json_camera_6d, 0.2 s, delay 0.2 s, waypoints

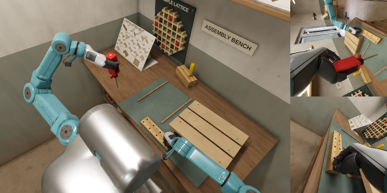R 126 271 939, 0 64 77, -26 -74 62, 0, tips 15 37 125, 24 52 125, 7 52 125. L -157 -162 798, 50 -8 86, -78 -48 40, 36, tips 15 -21 124, 24 -72 126, 6 -71 125. Base. Camera 959, 0 -64 -77
{"right": {"position": [0.126, 0.271, 0.939], "rotation": [-0.965, 0.204, -0.166, -0.263, -0.742, 0.617], "gripper": 0.000, "thumb": [0.015, 0.037, 0.125], "index": [0.024, 0.052, 0.125], "middle": [0.007, 0.052, 0.125]}, "left": {"position": [-0.157, -0.162, 0.798], "rotation": [-0.386, 0.872, 0.301, -0.777, -0.483, 0.404], "gripper": 0.036, "thumb": [0.015, -0.021, 0.124], "index": [0.024, -0.072, 0.126], "middle": [0.006, -0.071, 0.125]}, "base": [0.000, 0.000, 0.000]}

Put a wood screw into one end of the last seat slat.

{"right": {"position": [0.126, 0.266, 0.933], "rotation": [-0.969, 0.190, -0.159, -0.248, -0.743, 0.622], "gripper": 0.001, "thumb": [0.015, 0.040, 0.124], "index": [0.023, 0.051, 0.125], "middle": [0.006, 0.050, 0.124]}, "left": {"position": [-0.157, -0.162, 0.797], "rotation": [-0.386, 0.872, 0.301, -0.777, -0.483, 0.404], "gripper": 0.020, "thumb": [0.021, -0.056, 0.111], "index": [0.021, -0.052, 0.120], "middle": [0.006, -0.053, 0.118]}, "base": [0.000, 0.000, 0.000]}
